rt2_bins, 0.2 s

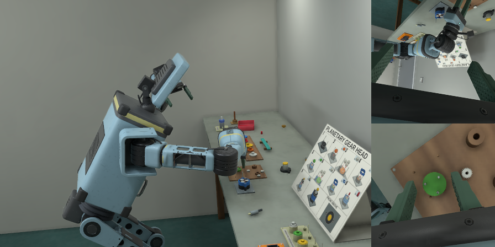R 541 -36 842, 22 37 -90, 85 -53 -1, 52. L 325 152 1153, 29 -73 -62, 95 29 11, 110. Base. Camera -54 -1865 1645, 18 94 -29, 97 -22 -8

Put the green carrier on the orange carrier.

0 128 128 121 128 128 128 135 128 128 128 128 128 128 0 128 128 128
